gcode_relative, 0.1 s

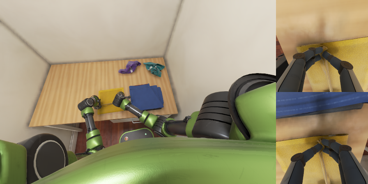R 444 60 854, 0 0 -100, -100 9 0, 0, tips 0 -7 144, 12 7 146, -12 7 146. L 455 275 855, 0 0 -100, 96 -29 0, 0, tips 0 9 145, 12 -6 146, -12 -7 147. Base. Head -12 64. Camera 93 -12 1742, 43 -9 -90, -21 -98 0

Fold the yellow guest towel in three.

T1 G91 G1 X0.0 Y0.0 Z0.0 A0.0 B0.0 C0.0 S6.3
T1 M100 (thumb) 0.0 -19.0 6.0
T1 M100 (index) 0.0 16.0 4.0
T1 M100 (middle) 0.0 15.0 4.0
T2 G91 G1 X0.0 Y0.0 Z0.0 A0.0 B0.0 C0.0 S5.2
T2 M100 (thumb) 0.0 19.0 6.0
T2 M100 (index) 0.0 -17.1 4.0
T2 M100 (middle) 0.0 -16.0 4.0
